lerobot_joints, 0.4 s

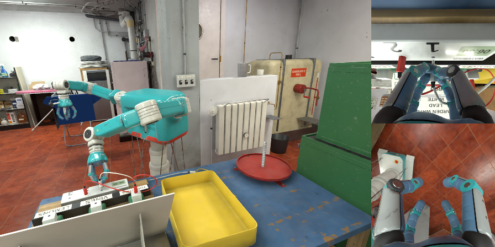R joints 66 98 -45 112 108 -99 157, 377 -435 233, 0 0 -100, -54 -84 0, 48, tips 0 -31 123, 31 0 123, 0 30 123, -30 0 123. L joints 98 38 -99 90 71 -93 89, 551 227 90, 31 55 -78, -88 -14 -45, 4, tips 0 3 120, 5 0 123, 0 -14 121, -15 0 121. Torso joints 367. Base. Camera 901 978 569, -75 -60 -30, -62 79 -3
{"right_j1.pos": 66.1, "right_j2.pos": 98.0, "right_j3.pos": -44.7, "right_j4.pos": 112.2, "right_j5.pos": 107.8, "right_j6.pos": -99.3, "right_j7.pos": 157.3, "right_grip.pos": 38, "right_thumb_x.pos": 0.0, "right_thumb_y.pos": -30.8, "right_thumb_z.pos": 123.3, "right_index_x.pos": 30.5, "right_index_y.pos": 0.0, "right_index_z.pos": 123.1, "right_middle_x.pos": 0.0, "right_middle_y.pos": 30.5, "right_middle_z.pos": 123.2, "right_ring_x.pos": -30.3, "right_ring_y.pos": 0.0, "right_ring_z.pos": 123.5, "left_j1.pos": 97.5, "left_j2.pos": 38.1, "left_j3.pos": -98.9, "left_j4.pos": 89.7, "left_j5.pos": 71.2, "left_j6.pos": -92.7, "left_j7.pos": 89.1, "left_grip.pos": 3, "left_thumb_x.pos": 0.0, "left_thumb_y.pos": 2.6, "left_thumb_z.pos": 120.2, "left_index_x.pos": 5.4, "left_index_y.pos": 0.0, "left_index_z.pos": 122.6, "left_middle_x.pos": 0.0, "left_middle_y.pos": -14.4, "left_middle_z.pos": 120.7, "left_ring_x.pos": -14.7, "left_ring_y.pos": 0.0, "left_ring_z.pos": 120.7, "t1.pos": 366.6, "forward.pos": 0.0, "left.pos": 0.0, "turn_left.pos": 0.0}

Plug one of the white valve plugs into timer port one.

{"right_j1.pos": 66.2, "right_j2.pos": 97.9, "right_j3.pos": -44.7, "right_j4.pos": 112.1, "right_j5.pos": 107.8, "right_j6.pos": -99.4, "right_j7.pos": 157.3, "right_grip.pos": 38, "right_thumb_x.pos": 0.0, "right_thumb_y.pos": -30.0, "right_thumb_z.pos": 123.1, "right_index_x.pos": 29.8, "right_index_y.pos": 0.0, "right_index_z.pos": 123.1, "right_middle_x.pos": 0.0, "right_middle_y.pos": 30.9, "right_middle_z.pos": 123.3, "right_ring_x.pos": -30.5, "right_ring_y.pos": 0.0, "right_ring_z.pos": 123.5, "left_j1.pos": 96.2, "left_j2.pos": 37.6, "left_j3.pos": -99.1, "left_j4.pos": 89.0, "left_j5.pos": 70.5, "left_j6.pos": -91.9, "left_j7.pos": 89.2, "left_grip.pos": 0, "left_thumb_x.pos": 0.0, "left_thumb_y.pos": -16.5, "left_thumb_z.pos": 105.1, "left_index_x.pos": -26.8, "left_index_y.pos": 0.0, "left_index_z.pos": 92.5, "left_middle_x.pos": 0.0, "left_middle_y.pos": 13.7, "left_middle_z.pos": 99.6, "left_ring_x.pos": 13.4, "left_ring_y.pos": 0.0, "left_ring_z.pos": 99.6, "t1.pos": 366.7, "forward.pos": 0.3, "left.pos": 0.0, "turn_left.pos": 0.0}
